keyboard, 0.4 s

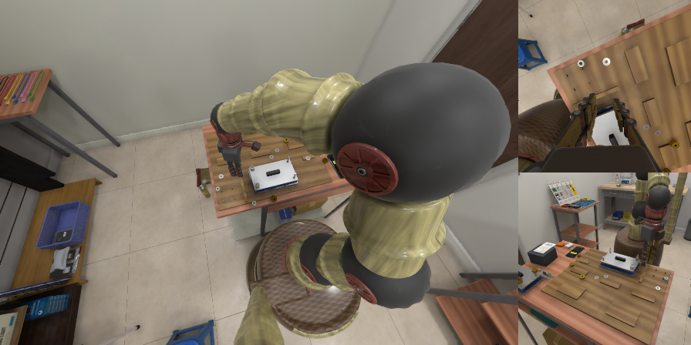R -85 645 365, 1 100 1, 10 -1 100, 34. Camera 763, 0 88 47, 100 0 0

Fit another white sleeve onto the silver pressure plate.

> a72 f20 s40 e10
